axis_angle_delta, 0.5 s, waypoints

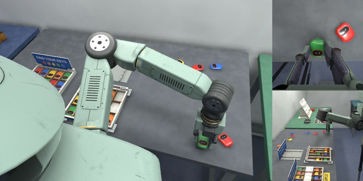R 505 -270 44, 0 0 -100, -1 -100 0, 39. Base. Camera 117 -201 736, 60 26 -75, 30 -95 -9

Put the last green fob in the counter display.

position: 6.4 18.3 1.4; gripper: 3.4
base: 0.0 0.0 0.0
